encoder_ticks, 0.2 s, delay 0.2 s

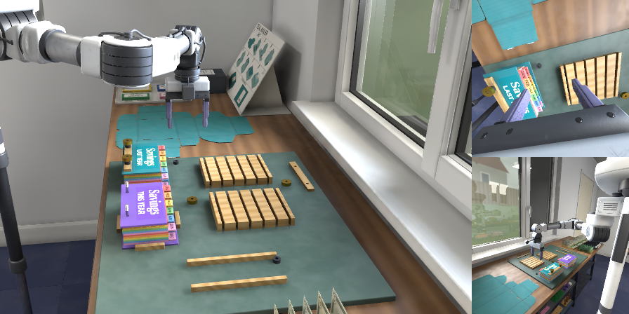R joints 51 89 -95 123 87 -87 -17, 633 77 144, -1 0 -100, 100 -1 -1, 82. Torso joints 669. Base. Camera 521 -1247 627, 17 90 -40, 98 -17 2
2623,3062,970,3451,3040,1062,1858,82,669,0,0,2048

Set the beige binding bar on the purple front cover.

2594,3061,974,3256,3051,1071,1687,67,669,0,0,2048
